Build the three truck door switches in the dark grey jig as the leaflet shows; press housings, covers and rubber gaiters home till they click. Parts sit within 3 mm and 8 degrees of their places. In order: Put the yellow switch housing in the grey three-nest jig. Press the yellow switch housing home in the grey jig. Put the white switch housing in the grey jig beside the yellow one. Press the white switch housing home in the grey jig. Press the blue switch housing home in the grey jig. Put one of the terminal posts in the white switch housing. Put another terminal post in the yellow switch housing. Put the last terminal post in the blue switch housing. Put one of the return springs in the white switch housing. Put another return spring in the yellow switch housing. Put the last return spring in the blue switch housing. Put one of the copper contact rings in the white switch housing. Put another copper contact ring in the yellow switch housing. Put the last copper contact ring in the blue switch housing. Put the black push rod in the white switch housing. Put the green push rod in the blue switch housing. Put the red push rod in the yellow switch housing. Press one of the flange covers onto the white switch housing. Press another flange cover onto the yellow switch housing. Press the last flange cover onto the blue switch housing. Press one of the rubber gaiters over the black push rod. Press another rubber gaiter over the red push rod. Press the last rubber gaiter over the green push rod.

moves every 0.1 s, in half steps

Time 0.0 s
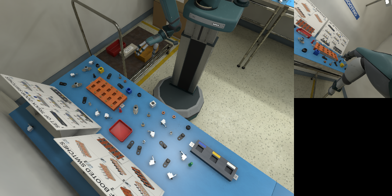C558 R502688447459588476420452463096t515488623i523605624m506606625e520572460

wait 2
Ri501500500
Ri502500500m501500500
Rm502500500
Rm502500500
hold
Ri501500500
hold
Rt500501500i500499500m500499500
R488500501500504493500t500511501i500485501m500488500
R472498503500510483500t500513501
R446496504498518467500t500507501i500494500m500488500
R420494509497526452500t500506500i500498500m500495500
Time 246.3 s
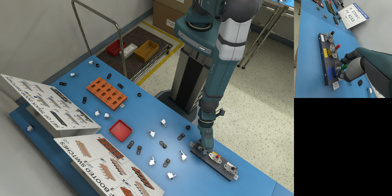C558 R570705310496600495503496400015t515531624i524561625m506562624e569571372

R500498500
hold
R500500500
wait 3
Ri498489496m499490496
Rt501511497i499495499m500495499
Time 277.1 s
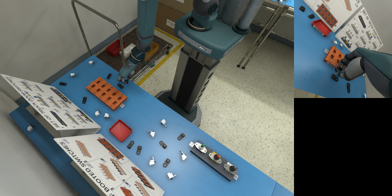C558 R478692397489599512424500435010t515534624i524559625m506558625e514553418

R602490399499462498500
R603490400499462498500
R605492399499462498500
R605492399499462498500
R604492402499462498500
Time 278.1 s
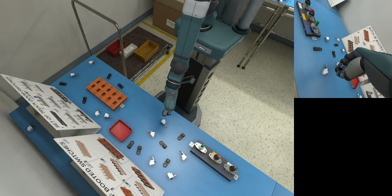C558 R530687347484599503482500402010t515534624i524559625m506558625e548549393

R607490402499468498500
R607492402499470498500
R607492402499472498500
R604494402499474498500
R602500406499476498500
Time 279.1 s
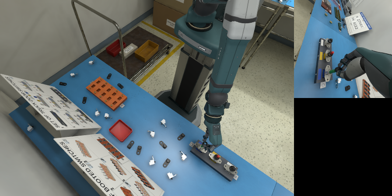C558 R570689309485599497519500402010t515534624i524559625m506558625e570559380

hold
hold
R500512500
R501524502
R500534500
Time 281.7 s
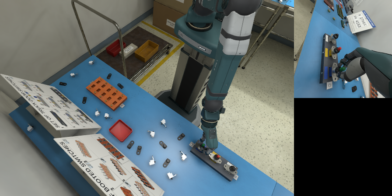C558 R571701309485599497519500402012t513531624i524560625m506557624e570568374

Rt503508498i498495498m500497499
R501500502
hold
Rt502507499i500496499
Rt501502500i500498500m500499500
Rt500499500i500501500m500501500
Rt500497500i499503500m500503500
Rt500495500i500505500m500506500
Rt501484499i500517499m500521500
Rt502487500i500515500m500525501
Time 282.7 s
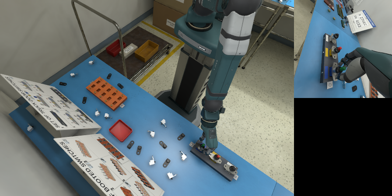C558 R571701309485599497519500402028t513523625i524568626m506565624e570568374

Rt502492500i500510500m500518501
Rm500504501
Rm500497501
R500496500m500496500
R500482500
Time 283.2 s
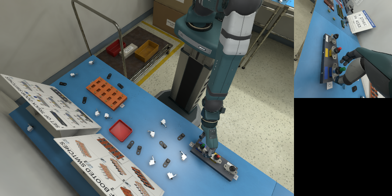C558 R571700309485599497519500402048t515515625i524578626m506579626e570567374

R500466500
R500454500
R499446506502502499500
R498432524510510493500
R499420546519518489500
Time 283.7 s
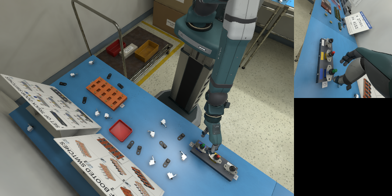C558 R571687311487599500516502401047t515515625i524578626m506578625e570557382

R498416561524524485500
R497418564525528484500
R498436551521524487500
R498458534514516492500
R499478518509508496500
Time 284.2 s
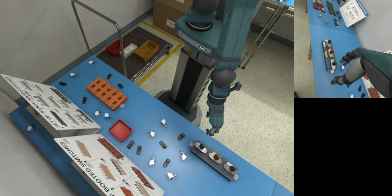C558 R571669326500598519498519402047t515515625i524578626m506578625e569541397

hold
hold
hold
hold
hold
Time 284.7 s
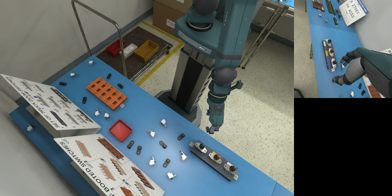C558 R571668326501598521497521402047t515515625i524578626m506578625e569541398

hold
hold
hold
hold
hold
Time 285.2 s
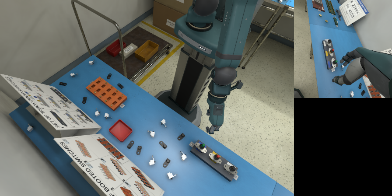C558 R571668326501598521497521402047t515515625i524578626m506578625e569541398

done
